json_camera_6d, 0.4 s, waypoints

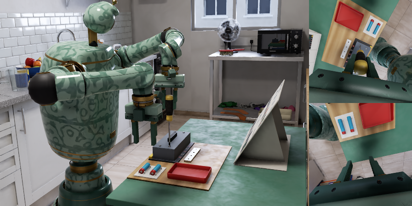R -31 120 1156, 4 97 24, 92 6 -38, 50. L 57 11 1377, 0 98 17, -98 -4 17, 29. Base. Camera 568, -3 -97 -24
{"right": {"position": [-0.031, 0.120, 1.156], "rotation": [0.384, -0.239, 0.892, 0.923, 0.061, -0.380], "gripper": 0.050}, "left": {"position": [0.057, 0.011, 1.377], "rotation": [-0.178, 0.171, -0.969, -0.984, -0.035, 0.175], "gripper": 0.029}, "base": [0.000, 0.000, 0.000]}

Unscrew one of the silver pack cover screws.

{"right": {"position": [-0.031, 0.120, 1.156], "rotation": [0.384, -0.239, 0.892, 0.923, 0.061, -0.380], "gripper": 0.050}, "left": {"position": [0.057, 0.012, 1.378], "rotation": [0.705, 0.108, -0.701, -0.709, 0.143, -0.691], "gripper": 0.019}, "base": [0.000, 0.000, 0.000]}
